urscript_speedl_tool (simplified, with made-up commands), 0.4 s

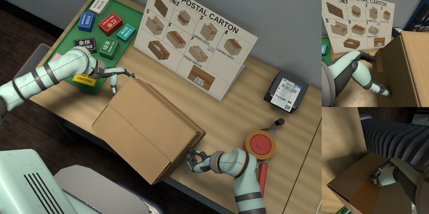R 114 1084 256, -38 52 77, -61 49 -63, 0, tips 12 40 102, 18 42 105, 4 33 99. L -98 1079 464, 47 60 -65, -60 -33 -73, 81, tips 9 11 101, 18 -88 104, 3 -90 105. Base. Camera 1245, 1 94 35, 100 -1 0

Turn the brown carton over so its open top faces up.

right: speedl(in_tool([0.080, 0.046, 0.058, -0.01, -0.01, -0.01]), a=5)
right: rq_move(255)
right: set_thumb([0.000, 0.000, 0.000])
right: set_index([0.000, 0.000, 0.000])
right: set_middle([0.000, 0.000, 0.000])
left: speedl(in_tool([-0.077, -0.042, 0.065, -0.42, -0.04, -0.54]), a=5)
left: rq_move(29)
left: set_thumb([-0.003, -0.002, 0.002])
left: set_index([-0.001, 0.003, 0.000])
left: set_middle([0.000, 0.000, 0.000])
set_base([0.000, 0.000, 0.000])
